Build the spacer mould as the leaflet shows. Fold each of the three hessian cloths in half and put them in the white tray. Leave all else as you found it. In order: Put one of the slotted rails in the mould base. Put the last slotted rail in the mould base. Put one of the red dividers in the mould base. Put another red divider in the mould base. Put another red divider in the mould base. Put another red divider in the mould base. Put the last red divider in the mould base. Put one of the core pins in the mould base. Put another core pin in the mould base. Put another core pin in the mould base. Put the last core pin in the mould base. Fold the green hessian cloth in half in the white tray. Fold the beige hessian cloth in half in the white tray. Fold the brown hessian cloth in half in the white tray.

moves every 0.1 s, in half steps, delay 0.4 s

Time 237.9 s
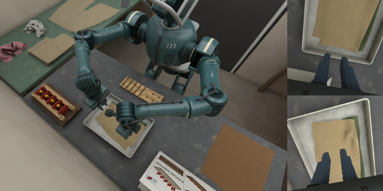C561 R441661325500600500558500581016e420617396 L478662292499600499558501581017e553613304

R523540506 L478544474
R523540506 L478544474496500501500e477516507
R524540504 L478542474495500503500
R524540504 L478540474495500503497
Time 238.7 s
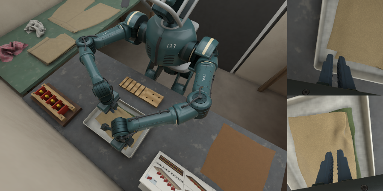C561 R450678326500600500558500581009e419624395 L469680282496600495558507581006e544621305

R500524500 L498528498
R500518500 L500518500
L500510500
hold
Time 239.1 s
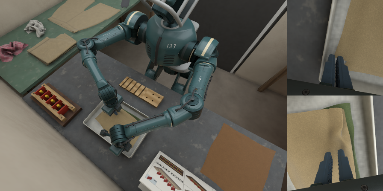C561 R452686327500600500558500581008e419627394 L466688278495600493558508581004e540627307

R500500500
hold
hold
hold
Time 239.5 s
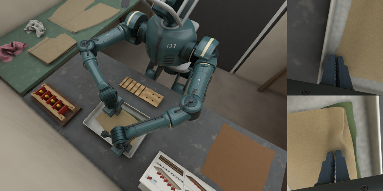C561 R452689327500600500558500581005e419629394 L466692278495600493558509581004e539629307

R500502500 L500500500
L500502500
R500504500
L500504500
hold
R500502500 L500502500
L500502500
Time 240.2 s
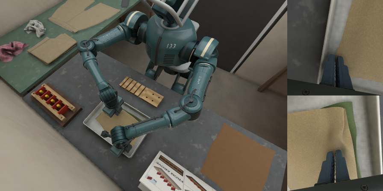C561 R452690327500600500558500581005e419629394 L466692278495600493558509581004e539629307

R500504500
hold
R500502500
R500502500
